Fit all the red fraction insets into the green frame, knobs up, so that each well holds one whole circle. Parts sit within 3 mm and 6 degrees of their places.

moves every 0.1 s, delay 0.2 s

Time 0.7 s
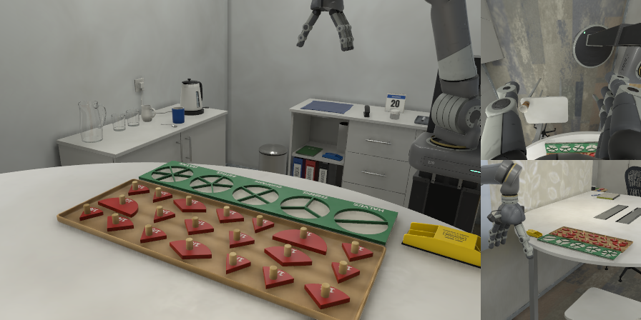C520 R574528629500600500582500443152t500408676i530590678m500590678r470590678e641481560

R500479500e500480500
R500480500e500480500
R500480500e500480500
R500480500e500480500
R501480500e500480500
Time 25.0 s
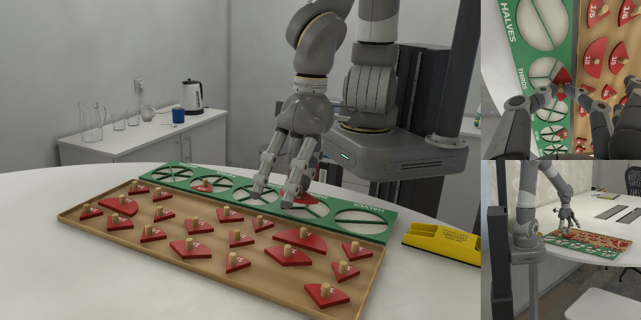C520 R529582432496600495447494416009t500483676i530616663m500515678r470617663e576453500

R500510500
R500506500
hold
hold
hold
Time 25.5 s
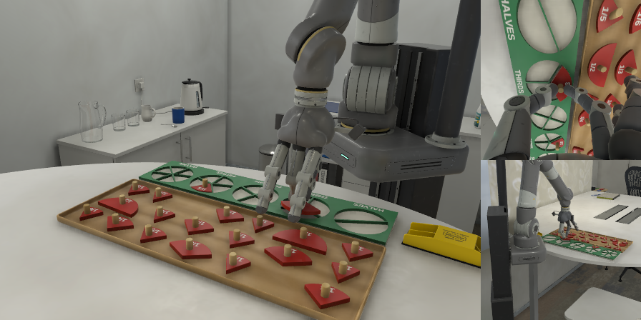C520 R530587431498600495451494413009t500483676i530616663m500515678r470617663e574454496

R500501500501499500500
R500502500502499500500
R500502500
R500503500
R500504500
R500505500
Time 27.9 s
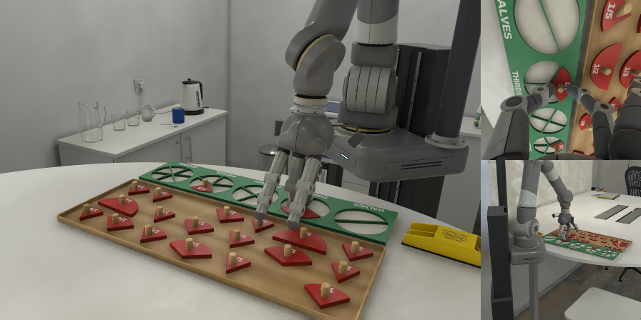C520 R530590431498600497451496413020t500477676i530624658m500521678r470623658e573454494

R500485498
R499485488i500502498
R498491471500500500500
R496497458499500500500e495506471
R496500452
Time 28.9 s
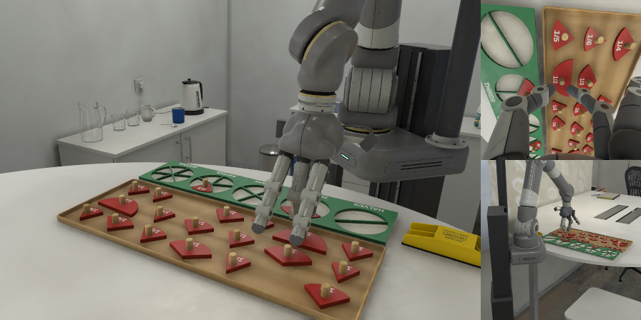C520 R528585408497600496451495413020t500477676i530623659m500521678r470625657e571458480

hold
hold
hold
R500504501
R499508500t500501500i500502498m500499500
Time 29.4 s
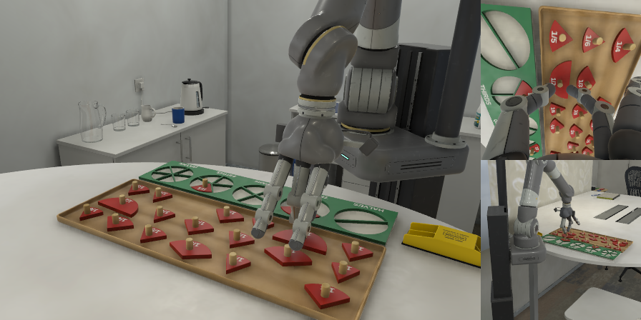C520 R528586408497600495451494413020t500477676i530623659m500521678r470625657e571458480

R499510500t500504499i500500499m500495499r500498501
R500510500t500502500i500502498m500498500r500500499
R500508501t500504499i500501499m500496499r500499501
R500504501t500499500i500505496m500501500r500502499
R500501500t500499500
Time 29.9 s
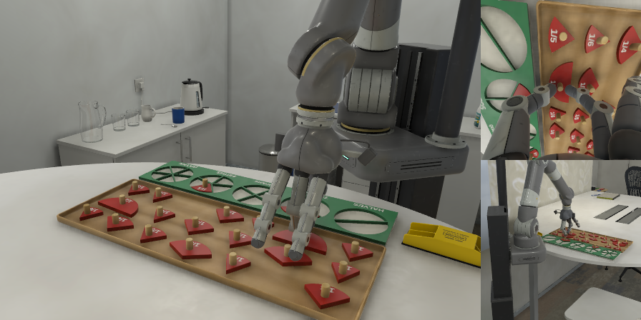C520 R527591408497600495451494413015t500480676i530620661m500518678r470624657e570459477

R500500500t500499500
Rt500504500m500497500
Rt500505500m500496500
Rt500505500
Rt500505500m500496500
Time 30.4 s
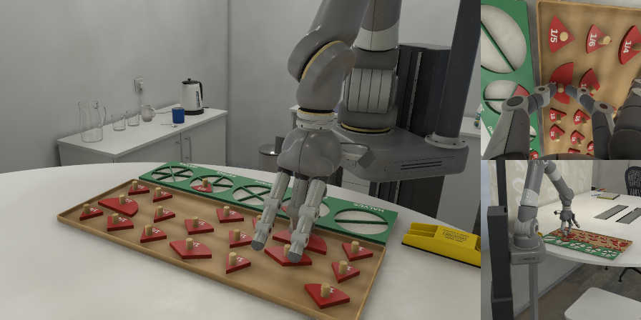C520 R528591408497600495451494413012t500482676i530625657m500516678r470623658e569459477

Rt500501499i500499501m500498499
Rt500502499i500497503m500496499r500498501
Rt500503499i500495504m500494498r500497503
R500495500i500495505r500496503
R500489501i500496503m500495499
R503481502500499500500i500494504r500499501
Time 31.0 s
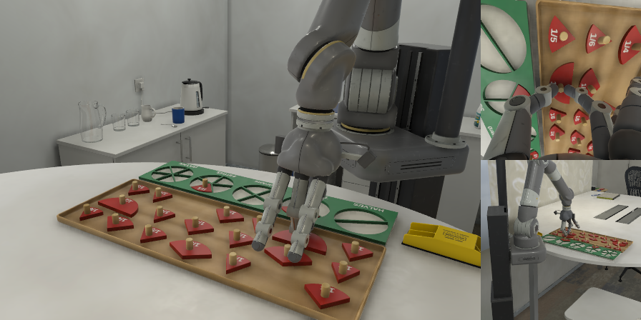C520 R528591408497600495451494413009t500483676i530621660m500515678r470619662e570459477

R508477505500497500500i500494504r500495503
R520482514500492500500i500494504
R533490524500487500500r500497502
R540495529500484500500r500498502
R543499531501482499500
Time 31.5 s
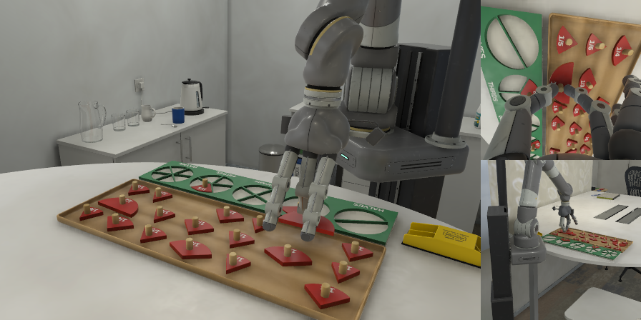C520 R534582413497600494459493409008t500483676i530613666m500515678r470613666e575455490

R542500530501482499500
R538501526501484500500r500499500
R527504518501489500500r500501499
R514507510501495499500
R505512503r500499500
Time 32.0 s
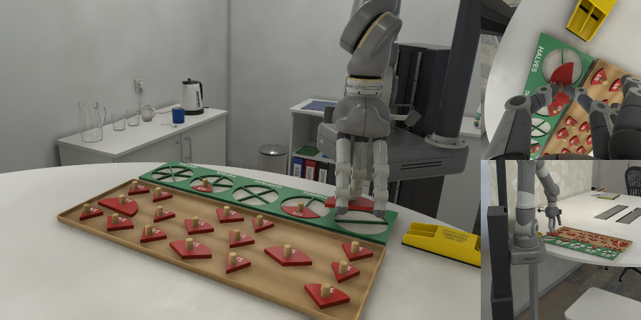C520 R556581428498600493490493401008t500483676i530612667m500515678r470612667e581452508

R501514500
R500511500
R500506500
hold
hold
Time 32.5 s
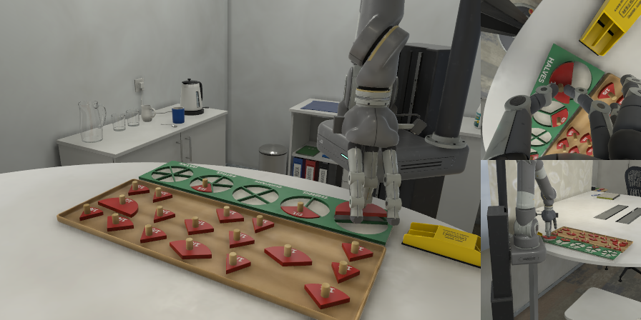C520 R558587430499600494492494400008t500483676i530612667m500515678r470611667e580452504

R500500500
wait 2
R500500500498499500500
R499501501497499501500
R499502501
R500503501
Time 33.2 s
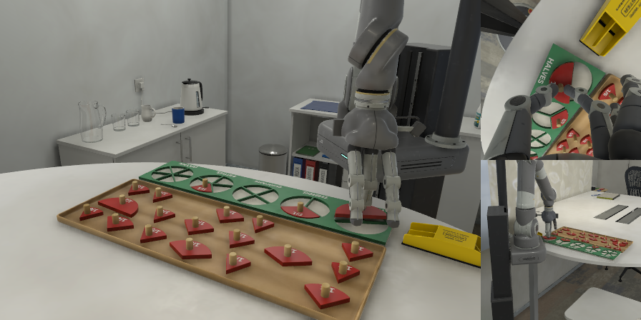C520 R558588430499600492493492401008t500483676i530612667m500515678r470611667e580452505

R500504500
R500505500
hold
R500502500
hold
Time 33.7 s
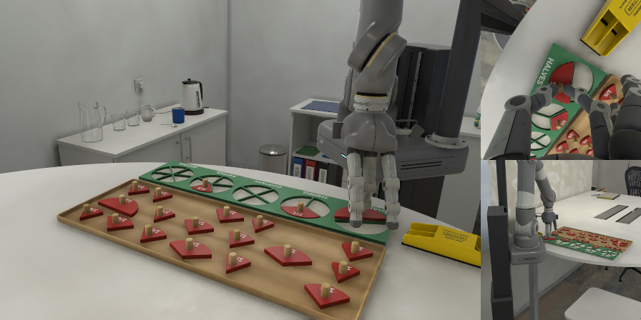C520 R558590430499600492493491401008t500483676i530612667m500515678r470611667e580452504

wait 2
Rt500502499m500498499
Rt500499500m500499500
Rt500498500m500502500
Rt500497500m500503500
Rt500496500m500504500
Rt500495500i500504498m500505500r500504498
Ri500508494m500503500r500509494
Ri500509493r500510493
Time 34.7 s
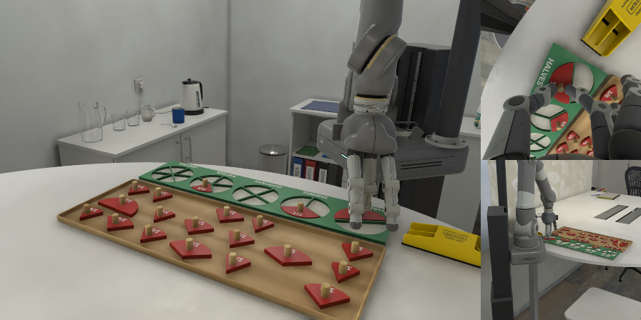C520 R558590430499600491493491401014t500481676i530612667m500518679r470611667e580452504

Ri500508494r500508493
Ri500506495r500506495
R500498500
R500495500
R500490500i500501499
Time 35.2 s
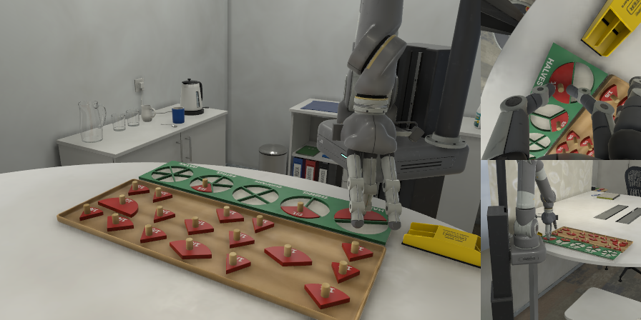C520 R558590430499600491493491401021t500477676i530623658m500521679r470623658e580452504

R499485498500501500500
R495486488500504500500
R489491472501508500500
R483497458501511500500
R479500449501513499500
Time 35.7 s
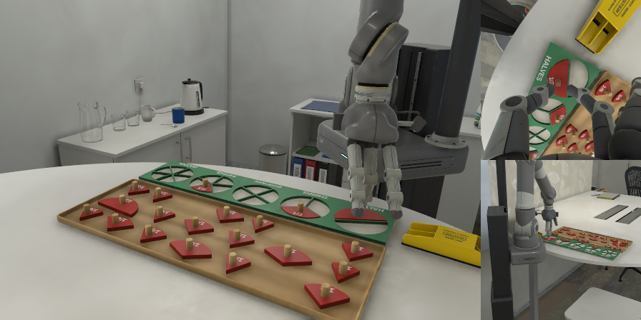C520 R556584426498600491489491401021t500477676i530624657m500521679r470624657e580452503

R478500446501514499500
R478499446500514500500e492514451
R479500448499514500500
R481501450499513500500
R484503462499510500500
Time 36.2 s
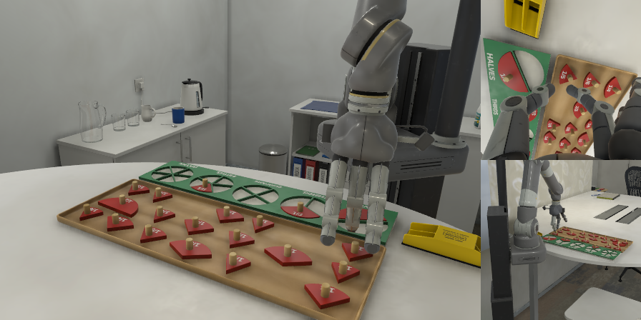C520 R545583397498600495464494407021t500477676i530625657m500521679r470624657e574459475

R491505479499506500500
R497505492
R499503498499500501500
hold
hold
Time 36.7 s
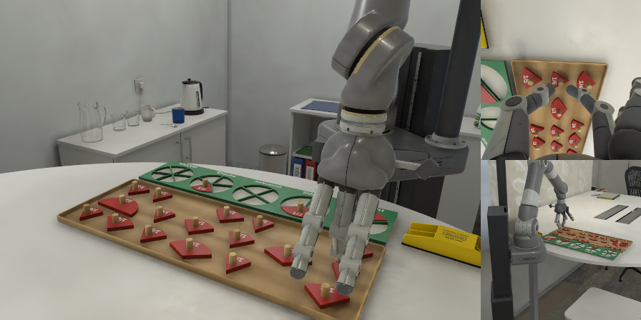C520 R539585383497600495451494413021t500477676i530625657m500521679r470624657e572464465

hold
hold
hold
R500504500
R500509500t500502499m500498499
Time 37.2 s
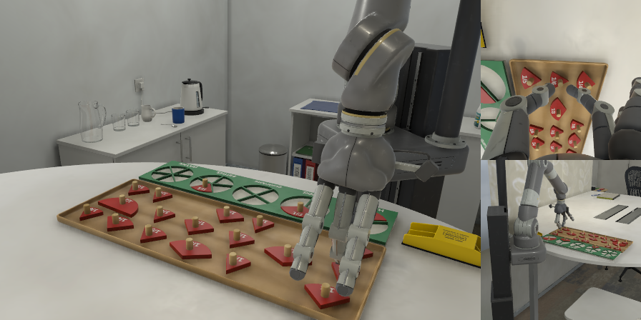C520 R539586383497600495452494413021t500477676i530625657m500521679r470624657e572464465

R500511500
R500511500
R500508500m500499500
R500504500t500504500m500496500
hold
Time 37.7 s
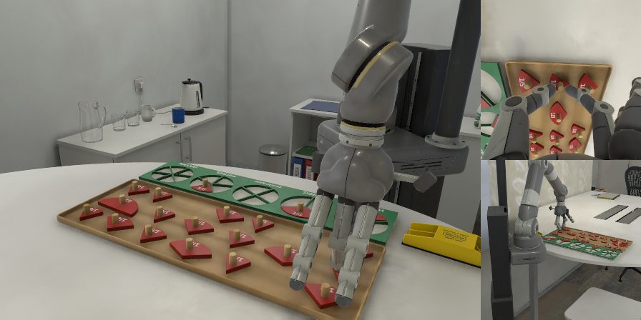C520 R539591383497600495452494413018t500478676i530625657m500519678r470624657e571466462

Rt500504500m500495500
Rt500504500m500495500
Rt500504500
Rt500501500i500499501m500499499r500499501
Ri500497503m500499499r500497502
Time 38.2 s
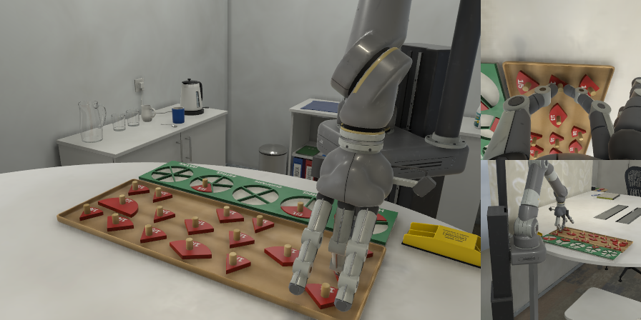C520 R539591383497600495452494413009t500483676i530625657m500515679r470624657e571466462

R500495500i500496504
R500489501500501500500i500496504r500497502
R498481503500503500500i500499501r500498502
R493477508500507500500
R481482520500518500500m500497499r500498502
R470490533500529500500
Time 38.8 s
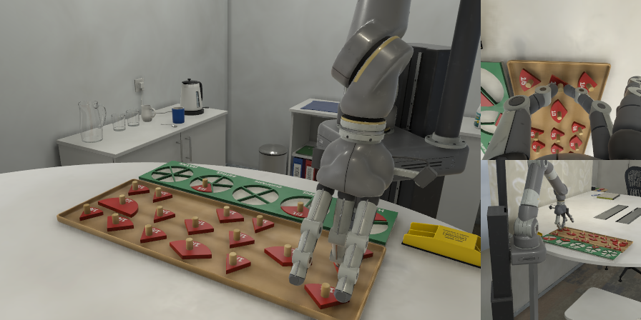C520 R538585384497600495448494415010t500482676i530621660m500515678r470621660e572463467

R463496540500536500500
R460499543500540500500t500502499
R460500544500541500500
R460500544501540500500
R459500545501540500500
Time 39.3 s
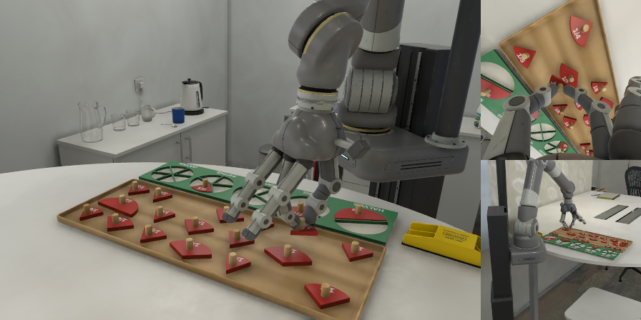C520 R520581404494600497408493462009t500482676i530622660m500515678r470619662e571459476

R459500544500540500500
R460500544500540500500e494501500
R460500544501540500500
R460500543501540500500
R459500543501540500500
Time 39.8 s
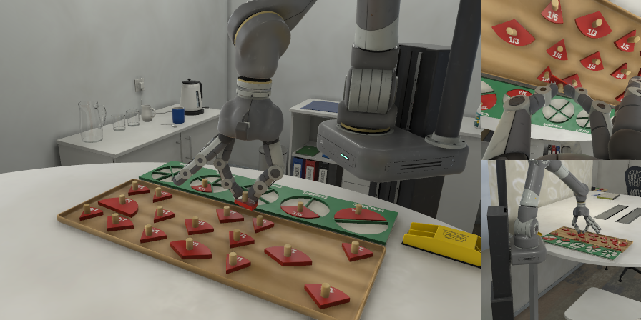C520 R497581429495600502408495539009t500482676i530622660m500515678r470619662e567459478

R459500544500540501500
R459500544500539501500
R460500544501539500500
R460500544501540500500
R461500542500538501500
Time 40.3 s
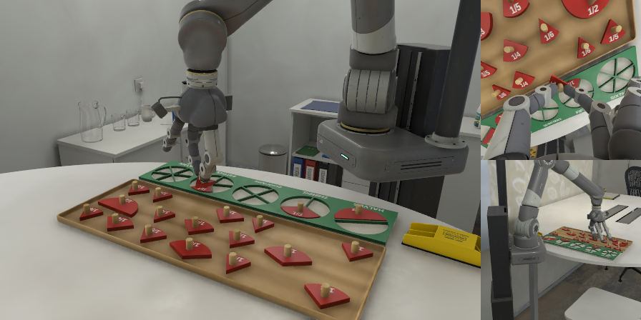C520 R475581453498600505463495593009t500482676i530622660m500515678r470619662e557464473

R465500538500534501500
R476503526501524501500
R487507513501512501500
R496511504500504501500
R499513502
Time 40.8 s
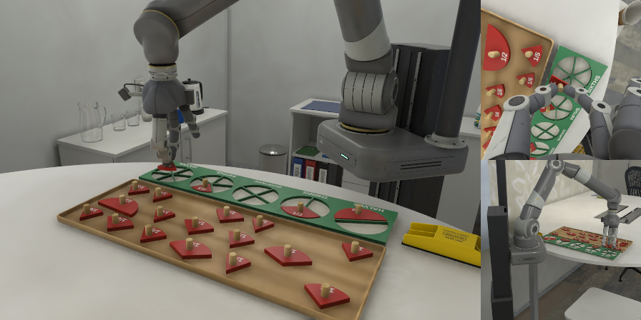C520 R457582472502600506523494597009t500482676i530622660m500515678r470619662e545471468

R500511501500500500500
R500507499
R501503499
hold
hold
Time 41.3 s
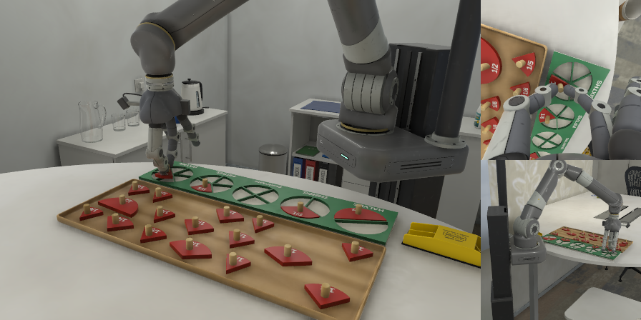C520 R456588473502600506525494597009t500482676i530622660m500515678r470619662e543472467

hold
R500501500499500500500
R501501501498500499500
R501502502498500499500
R500503501
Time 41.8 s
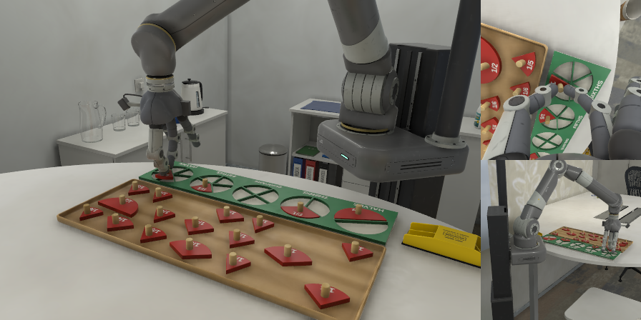C520 R456588473502600505525495597009t500482676i530622660m500515678r470619662e542472467

R500504500
R500504500
R500503500
R500502500
hold
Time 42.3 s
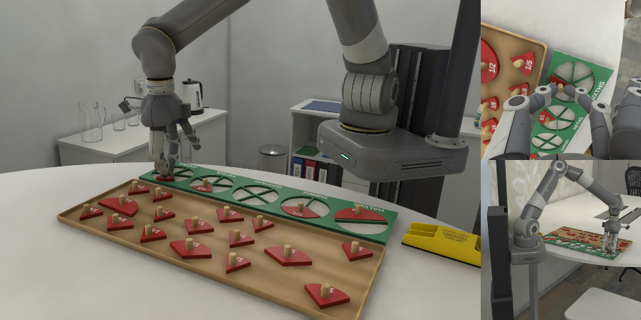C520 R457590473503600503525496597009t500482676i530622660m500515678r470619662e541473467

hold
hold
Rt500501500m500499500
Rt500500501m500499500
Rt500498500m500502500
Rt500497500m500503500
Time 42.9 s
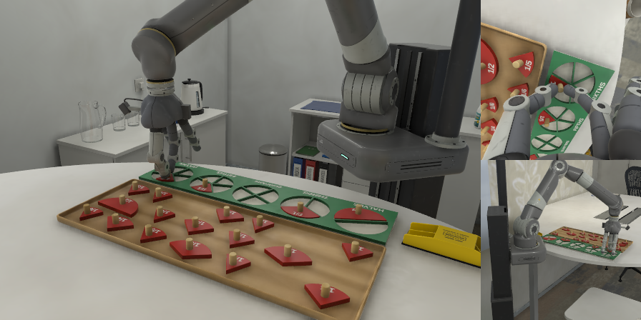C520 R457590473502600503525496597010t500482676i530622660m500515678r470619662e541473467

Rt500496500m500504500
Rm500504500r500501499
Ri500502498r500503497
Rr500504496
Ri500502498r500504496
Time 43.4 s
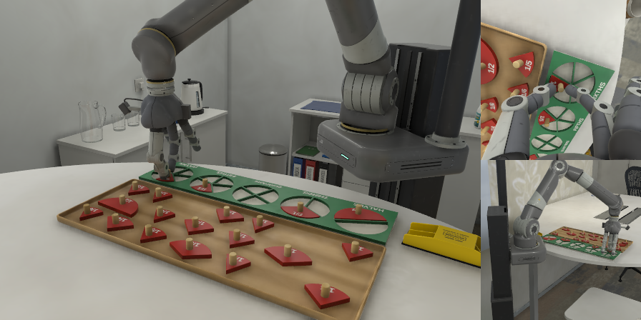C520 R457590473502600503525496597018t500478676i530622660m500520678r470620661e541473467

Ri500504497r500503497
R500499500
R500495500i500503497
R500490500r500501500
R500485498
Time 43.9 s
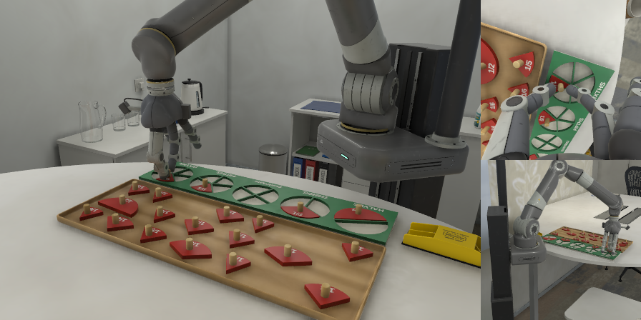C520 R457589473502600503525496597019t500478676i530624657m500520678r470624657e542472467

R496485486500502500500
R490490468500504500500e500510483
R486496452501506500500e495518474
R483500441501508500500
R482501437501509500500
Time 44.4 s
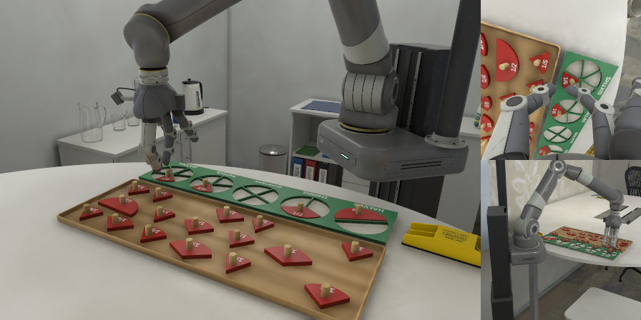C520 R453583460502600504530496595019t500478676i530625657m500520678r470625657e542475462

R482501438501509500500
R482501439500509501500
R483501442500508501500
R487503456500506501500
R492506477499503501500
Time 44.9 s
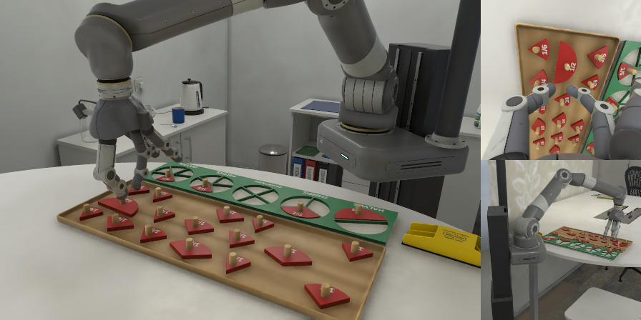C520 R443583426503600506547493588019t500478676i530625657m500520678r470625657e534493447

R496505492
R498503499
R499501500499500500500
R500501500
hold
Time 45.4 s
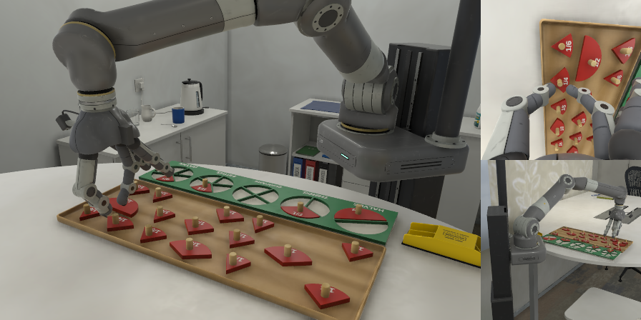C520 R441586419503600505549494587019t500478676i530625657m500520678r470625657e531499445

hold
hold
R500504500
R500508501t500502499m500499499
R500511501m500498500
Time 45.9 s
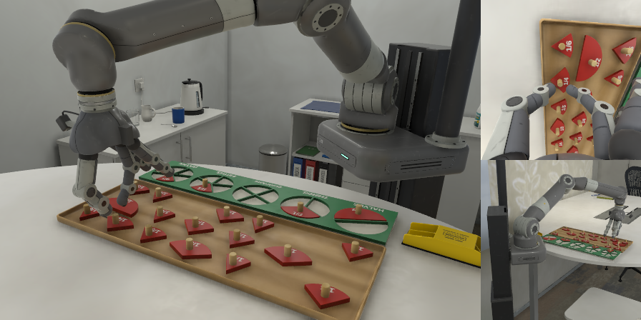C520 R441586419503600505549494587019t500478676i530625657m500520678r470625657e531499445

R500511501
R500508500
R500504500t500504500m500496500
Rm500495500
Rt500504500m500495500
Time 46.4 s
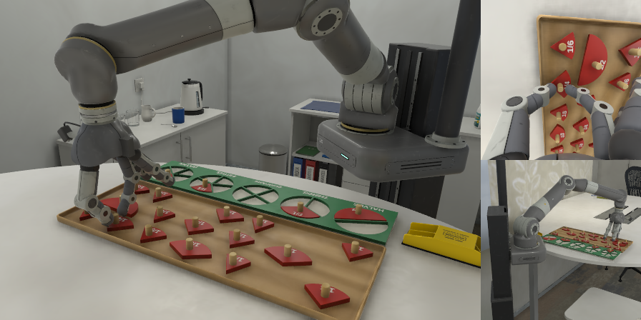C520 R441591419503600505549494587015t500480676i530625657m500518678r470625657e531500444

Rt500505500m500495500
Rt500501500i500499501m500497499
Ri500497503r500498502
R500499500t500500499i500495504r500497502
R500495500r500497503
R500489500500499500500t500501499i500498502m500498499
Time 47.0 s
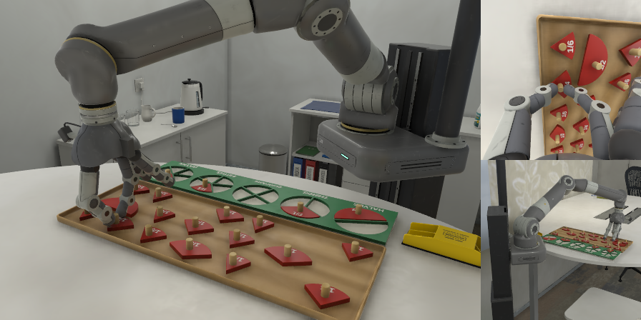C520 R441591419503600505549494587009t500482676i530622659m500515678r470623659e531500444

R503481502500497500500i500498501r500497503
R508477505500493500500r500498502
R520481511500482500500i500498501r500499500
R533490518500470500500
R541495522500464500500
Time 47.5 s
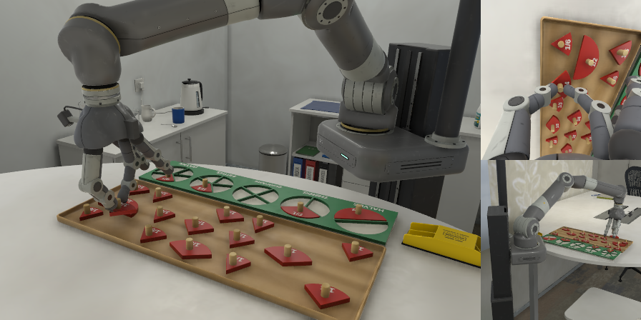C520 R445582422502600505535494593009t500482676i530618662m500515678r470620661e536492447

R544498524501461500500
R545500525501460500500
R545500525501460499500
R545500524501460499500
R544500524501460499500
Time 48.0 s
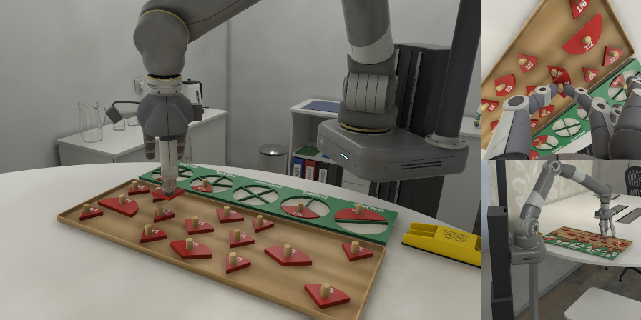C520 R467581433497600505469495595009t500482676i530618662m500515678r470615665e551473459

R544500524501461500500
R544499524501461500500
R543499523501462499500
R538501521501466499500
R526504514501477499500
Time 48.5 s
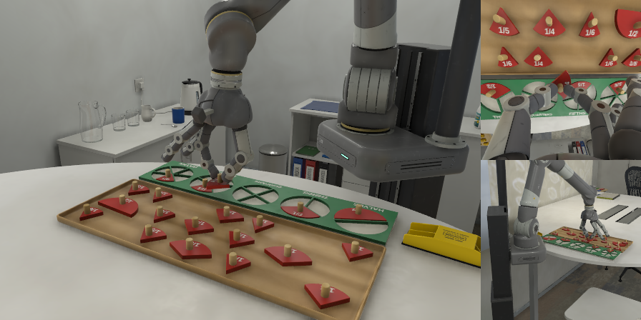C520 R494581448493600501408493539009t500482676i530618662m500515678r470615665e568456489

R513507507501488499500
R504511502
R501514501
R500511501
R500506500500500500500
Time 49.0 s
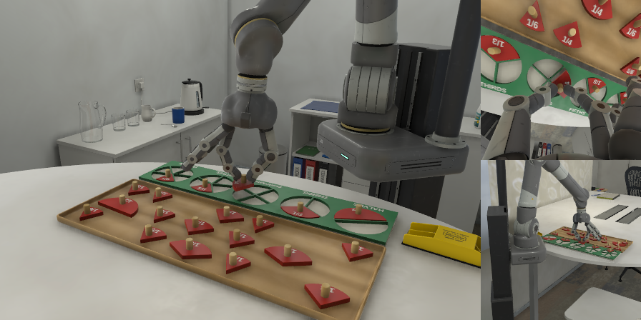C520 R501586452494600501401494516009t500482676i530618662m500515678r470615665e570454494

hold
R500501500
hold
hold
hold
R500501500
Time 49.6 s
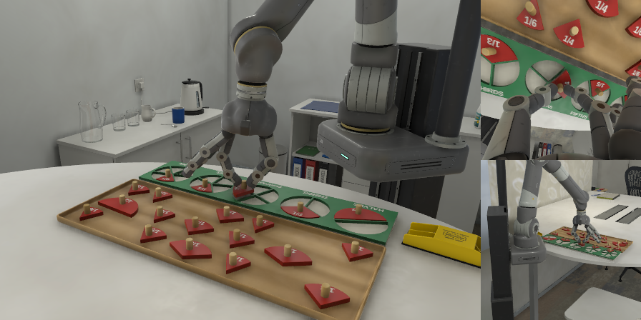C520 R501588452494600501401494516009t500482676i530618662m500515678r470615665e569455492

R500502500
R500503500
R500504500
R500504501
R500503501
R500502500
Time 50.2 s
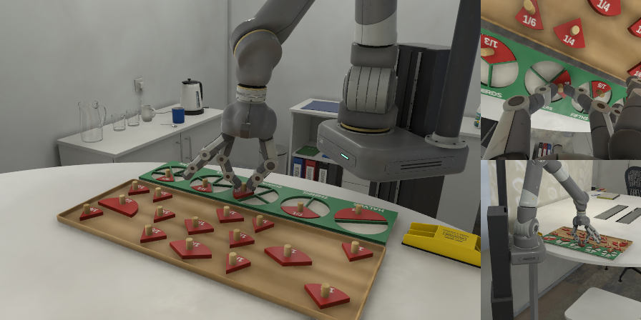C520 R501589452494600501401494516009t500482676i530618662m500515678r470615665e569455491

hold
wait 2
Rr500505496
Rt500501500m500499500r500502499
Rt500499500m500501500r500501500
Rt500497500m500502500
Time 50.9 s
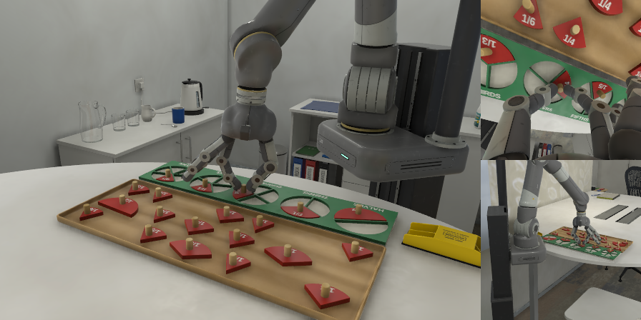C520 R501590452494600501401494516009t500482676i530618662m500515678r470616665e568455491

Rt500496500m500504500r500499501
Rt500496500m500504500
Rt500498500i500503498m500504500r500504497
Rt500499500i500504497r500507495
Ri500505496r500507494
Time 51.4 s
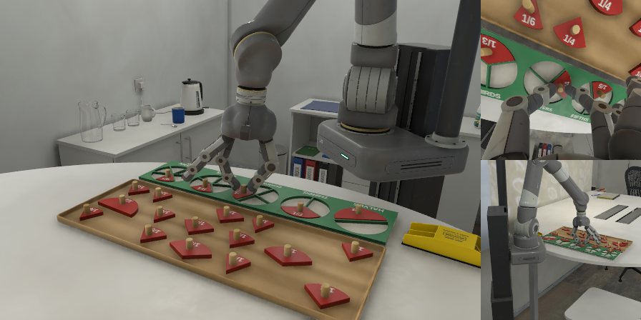C520 R501590452494600501401494516017t500478676i530618662m500519678r470615665e568455491

R500497500r500506495
R500493500r500504496
R500487499i500502499
R501484495500497500500
R506488481501488500500r500502499
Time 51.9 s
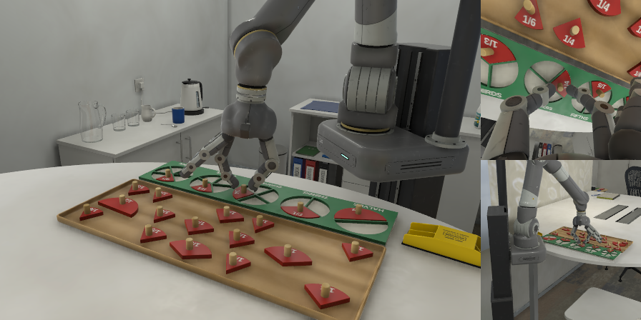C520 R501588452494600501401494516019t500478676i530624658m500520678r470623658e569455493

R511494465501478500500
R514498453500471500500i500502498
R515499448500467500500i500502498
R516500447500466500500e499507475
R516500447499466499500e499508474
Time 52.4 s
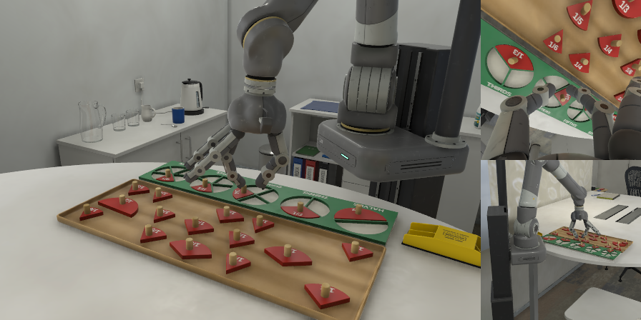C520 R506583435493600499402493479019t500478676i530623659m500520678r470625657e570456488

R516500446499465499500i500503497
R516500447499466500500
R515501450499468500500
R513502456499472500500
R508504471499482500500
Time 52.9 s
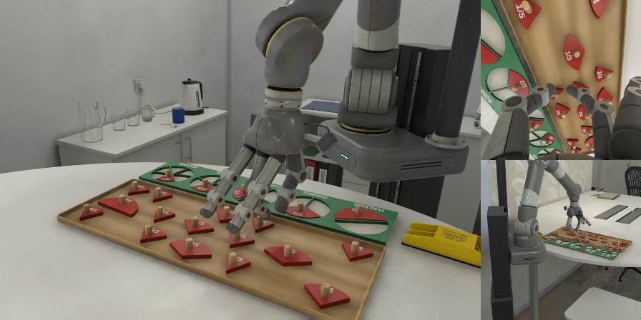C520 R516583405496600496437494423019t500478676i530623659m500520678r470625657e568461473

R503505487499491500500
R501504496
R500503500
hold
hold
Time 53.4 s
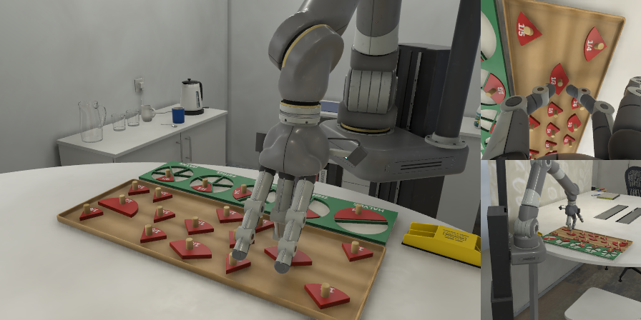C520 R519585394497600495457494410019t500478676i530623659m500520678r470625657e566464468

hold
R500504501
R500508500t500501500i500502498m500498500
R500511500t500502500i500500499m500496499r500497503
R500510500t500501500i500502498m500499500r500499500
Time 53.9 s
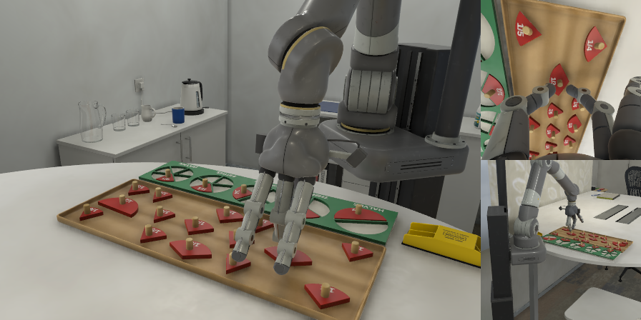C520 R519587394497600494457494410019t500478676i530623659m500520678r470625657e566464467

R500507501t500501500i500505496
R500504501t500504500i500505495m500496500r500501499
Rt500505500m500495500
Rt500505500i500501499m500495500
Rt500505500m500495500
